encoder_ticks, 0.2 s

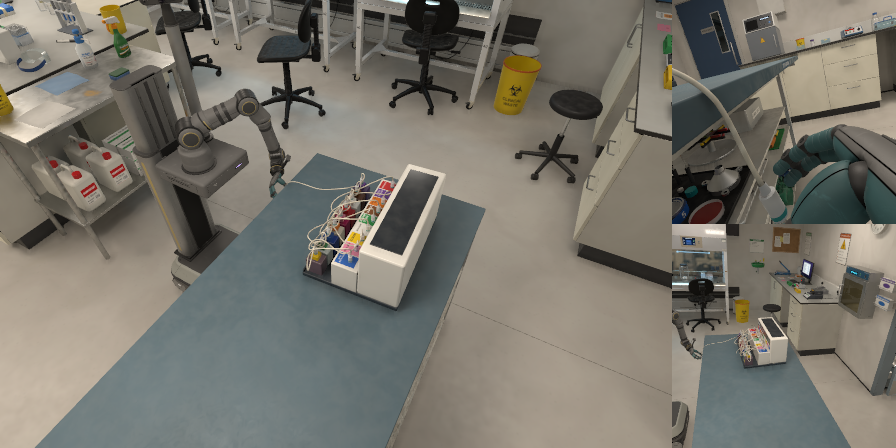R joints -51 64 2 104 111 -76 56, 407 127 761, 84 -25 -49, -24 -97 9, 46, tips 13 10 104, 20 68 105, 6 69 105. Torso joints 525. Base. Camera 1287 -908 1977, -35 59 -72, 86 50 -1
1467,2777,2069,3235,3309,1187,2690,46,13,10,104,20,68,105,6,69,105,525,0,0,2048

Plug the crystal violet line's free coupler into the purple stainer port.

1478,2767,2072,3242,3307,1201,2676,23,13,22,104,20,56,105,6,57,105,525,0,0,2048
